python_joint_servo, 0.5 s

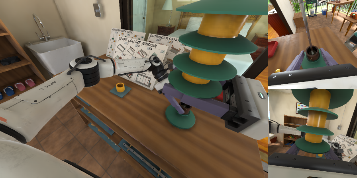R joints 56 60 -51 134 -61 21 -34, 376 9 316, 19 98 0, 98 -19 0, 77. L joints 85 13 -96 54 -36 68 96, 517 -89 89, -28 -75 -60, -94 35 0, 74. Torso joints 350. Base. Head 21 42. Camera 148 30 466, 69 27 -67, 37 -93 0
right.servo_j([0.969, 1.042, -0.888, 2.332, -1.064, 0.365, -0.594])
right.gripper.move(0.077)
left.servo_j([1.489, 0.219, -1.676, 0.948, -0.624, 1.184, 1.679])
left.gripper.move(0.074)
torso.move(0.350)
base.move(0.000, 0.000, 0.000)
head.move(0.374, 0.729)

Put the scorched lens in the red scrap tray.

right.servo_j([0.978, 1.044, -0.891, 2.333, -1.066, 0.367, -0.586])
left.servo_j([1.484, 0.210, -1.678, 0.948, -0.627, 1.174, 1.680])
left.gripper.move(0.050)
head.move(0.372, 0.728)
